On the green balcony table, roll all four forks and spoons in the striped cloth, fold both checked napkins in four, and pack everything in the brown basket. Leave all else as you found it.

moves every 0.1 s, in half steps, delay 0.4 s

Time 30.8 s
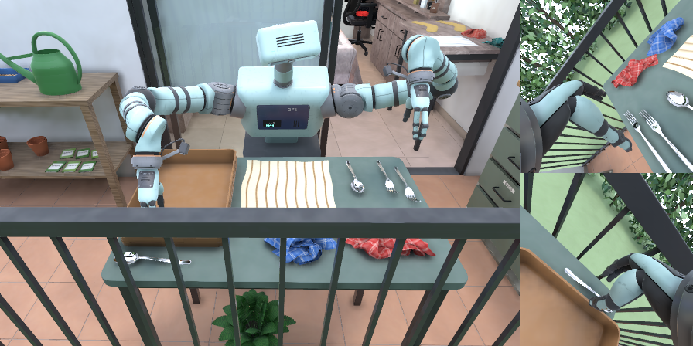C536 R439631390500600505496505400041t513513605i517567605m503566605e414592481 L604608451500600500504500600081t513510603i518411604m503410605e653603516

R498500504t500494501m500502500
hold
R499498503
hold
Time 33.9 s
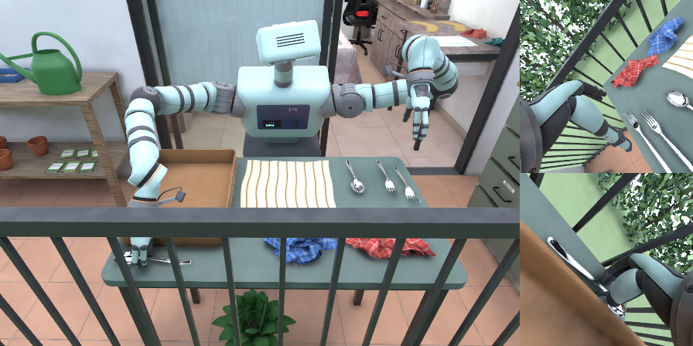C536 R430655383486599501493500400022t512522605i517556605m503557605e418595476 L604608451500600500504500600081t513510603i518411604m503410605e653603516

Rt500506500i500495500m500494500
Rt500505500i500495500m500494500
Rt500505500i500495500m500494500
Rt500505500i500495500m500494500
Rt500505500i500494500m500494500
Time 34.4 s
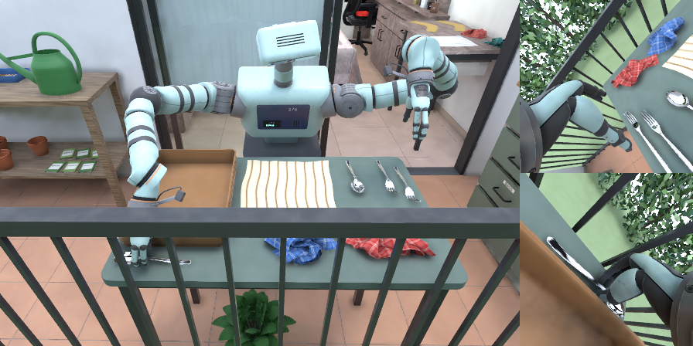C536 R430654383486599501493500400014t513526605i517552605m503553606e418595476 L604608451500600500504500600081t513510603i518411604m503410605e653603516

Rt500500499i500494500m500499500
Rt501508497i500496498m500497498
Rt502516494i499493496m500495497
Rt502522491i499490494m501493496
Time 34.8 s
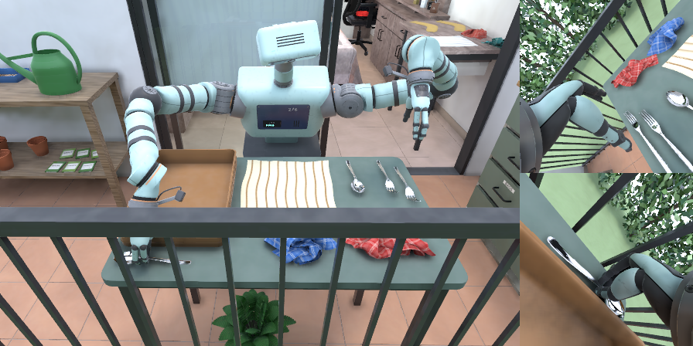C536 R430654383486599501493500400003t513531605i518547606m503546606e418595476 L604608451500600500504500600081t513510603i518411604m503410605e653603516

hold
Rt502514494i500491496
Rt502507497i500493497m500498499
Rt501502499i500497499m499500500
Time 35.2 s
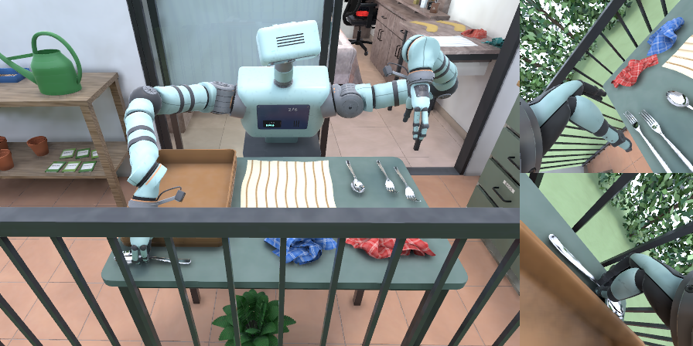C536 R430654383486599501493500400000t513537603i517543604m503543604e418595476 L604608451500600500504500600081t513510603i518411604m503410605e653603516

hold
Rt501503499
R501494502
R501488502t501504499i499496499
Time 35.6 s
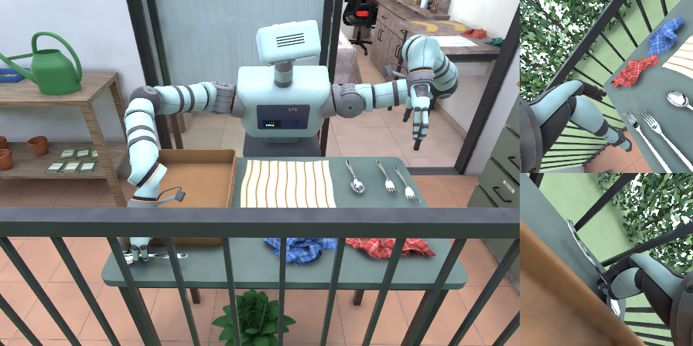C536 R430654383486599501493500400000t512538602i518544604m504542604e418595476 L604608451500600500504500600081t513510603i518411604m503410605e653603516

R500486504
R500486504
R499486503
R499484503
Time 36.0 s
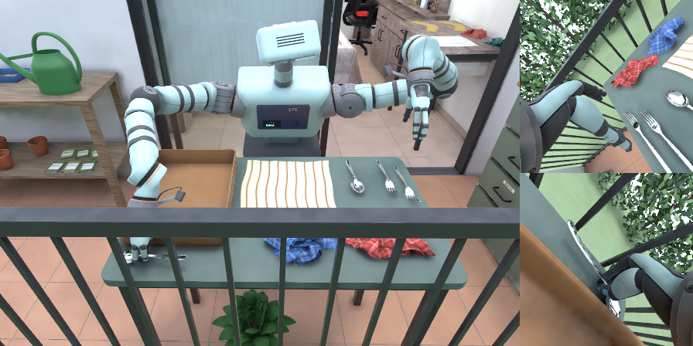C536 R430654382486599501493500400000t512537603i518544605m503543604e418594476 L604608451500600500504500600081t513510603i518411604m503410605e653603516

R499488503m501499500
R499492503
hold
Ri500495498
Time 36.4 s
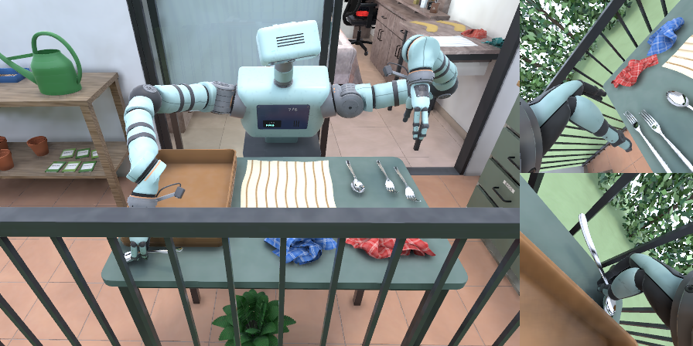C536 R430651383486599501493500400000t512537603i517544605m503543604e418593477 L604608451500600500504500600081t513510603i518411604m503410605e653603516

hold
R499500503
R499510503
R502516503
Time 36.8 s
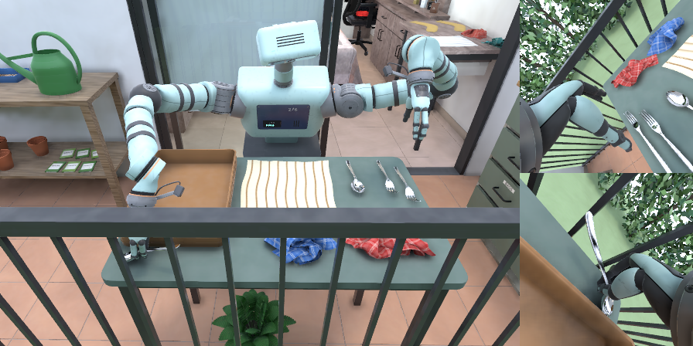C536 R430650383486599501493500400000t512537603i517544605m504543605e418593477 L604608451500600500504500600081t513510603i518411604m503410605e653603516

R500514504
R499512503
R499506503t501505498
R499502503t501504498i499496498
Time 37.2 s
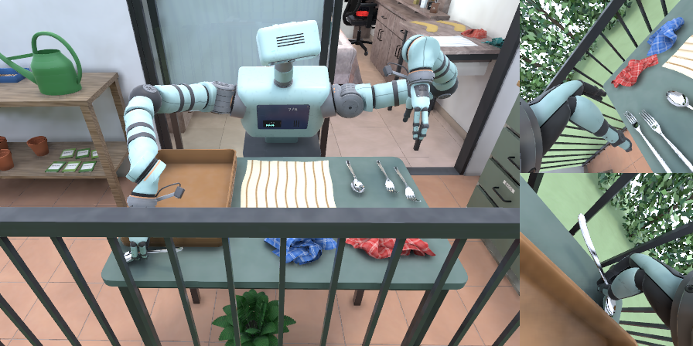C536 R430653383486599501493500400000t512537603i518544605m504543605e418594476 L604608451500600500504500600081t513510603i518411604m503410605e653603516

Rt501500500i500499499m500502500
Rt501495501i500503500m500505500
Rt500493502i500504501m500506501
hold
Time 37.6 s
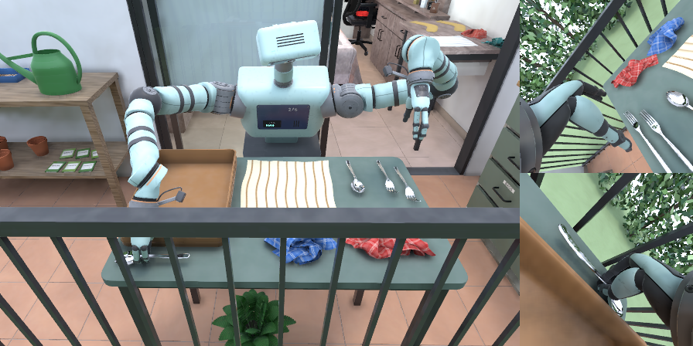C536 R430655383486599501493500400000t512537603i518544605m504543605e418595476 L604608451500600500504500600081t513510603i518411604m503410605e653603516

hold
Rt500496500i500504500m500503500
hold
hold
